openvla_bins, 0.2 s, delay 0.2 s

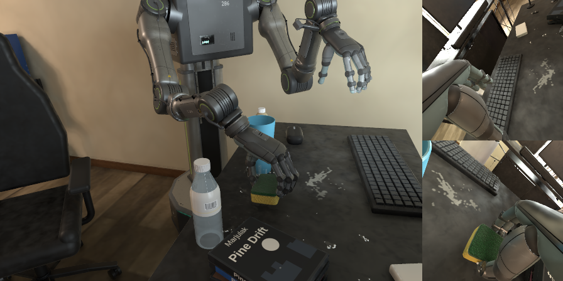R 150 113 746, 11 94 33, 91 4 -40, 55, tips 19 18 149, 25 91 149, 5 90 149, -15 87 145, -33 88 130. L 388 -176 904, 8 91 41, -40 -35 85, 114, tips 18 13 147, 25 -124 148, 5 -124 149, -15 -125 145, -33 -123 122. Camera 471, -8 -91 -41

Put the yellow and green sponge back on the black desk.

121 130 128 126 116 121 89 128 128 128 128 128 128 128 128 128 128 128 128 128 128 128 128 128 128 128 128 128 255 128 128 128 128 128 128 128 128 128 128 128 128 128 128 128
